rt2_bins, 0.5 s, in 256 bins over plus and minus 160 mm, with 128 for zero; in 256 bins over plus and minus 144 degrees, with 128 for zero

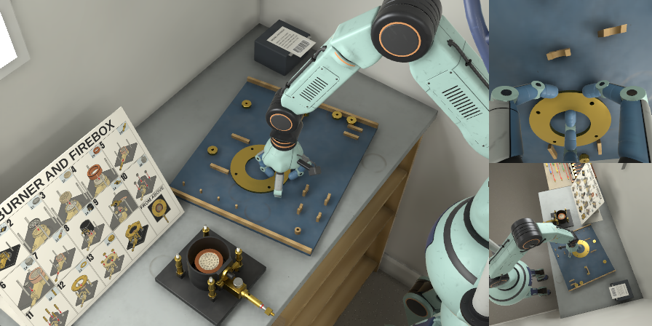R 449 126 11, 1 0 -100, 52 85 1, 42, tips 0 -29 133, 25 14 134, -26 14 134. Base. Camera -48 901 1229, 39 -49 -78, -79 -61 0

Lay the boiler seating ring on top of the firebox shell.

0 128 127 135 128 130 128 215 128 133 126 122 127 126 133 124 125 128 128 128
